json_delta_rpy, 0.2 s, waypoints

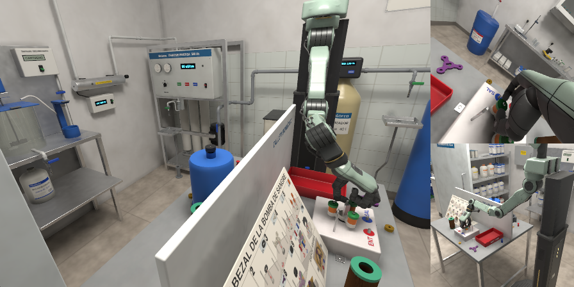R 683 209 102, 1 0 -100, 0 100 0, 12, tips 22 34 129, 23 77 130, 8 53 78, -13 51 69. Base. Camera 1379 107 576, -80 -46 -38, -48 88 -5

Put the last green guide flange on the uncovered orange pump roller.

{"arm": {"grip": 0.11, "thumb": {"thumb_x": 0.0, "thumb_y": -1.0, "thumb_z": 0.0}, "index": {"index_x": 0.0, "index_y": 1.0, "index_z": 0.0}, "middle": {"middle_x": 0.0, "middle_y": 0.0, "middle_z": -0.1}, "ring": {"ring_x": 0.0, "ring_y": 0.0, "ring_z": -0.1}}, "base": {"forward": 0.0, "left": -0.2, "turn_left": 0.0}}
